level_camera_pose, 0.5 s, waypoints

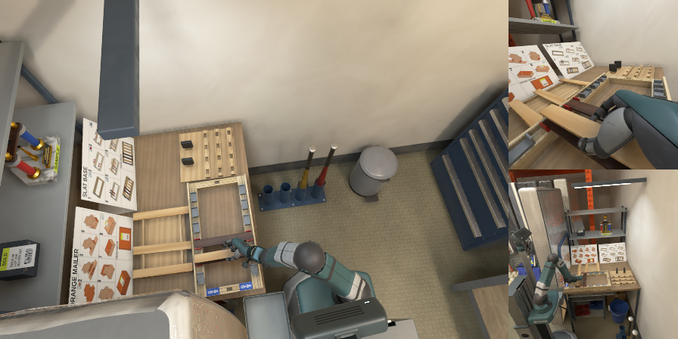R -178 1558 277, -68 67 -28, -37 1 93, 20, tips 15 23 124, 16 71 125, 6 45 63. Base. Camera 1640, -3 91 40, 100 3 0
R455890319432567472463501593020t500500500i500500500m500500500 B500500500

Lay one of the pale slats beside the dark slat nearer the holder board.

R455890319432567471463502593005t504519495i501481495m500500501 B593500500
